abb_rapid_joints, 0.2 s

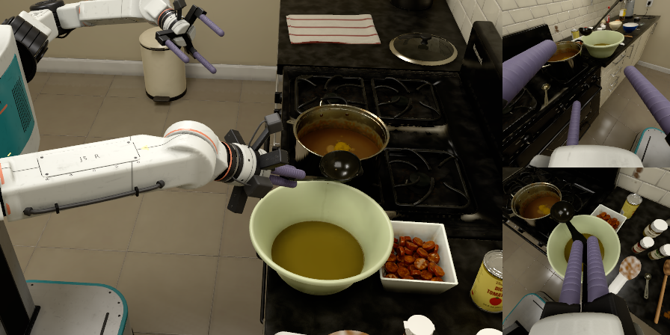R joints 143 53 40 97 122 32 -68, 759 -245 312, 69 48 -54, 72 -34 60, 11. L joints 139 112 50 130 117 41 -47, 534 299 249, 67 -73 -16, -72 -68 13, 116. Torso joints 748. Camera 722 -1035 989, -4 77 -64, 100 6 1
T_ROB_R: MoveAbsJ [143.4,53.2,40.2,96.6,122.1,32.4,-68.4], vmax, fine, tool0;
T_ROB_R: g_MoveTo 10.7;
T_ROB_L: MoveAbsJ [139.2,112.3,49.7,130.2,116.7,40.5,-47.5], vmax, fine, tool0;
T_ROB_L: g_MoveTo 116.0;
Set_torso [747.7];

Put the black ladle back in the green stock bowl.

T_ROB_R: MoveAbsJ [140.9,58.5,42.3,94.2,123.9,37.6,-78.1], vmax, fine, tool0;
T_ROB_R: g_MoveTo 0.0;
T_ROB_L: MoveAbsJ [139.2,112.3,49.7,130.1,116.7,40.5,-47.4], vmax, fine, tool0;
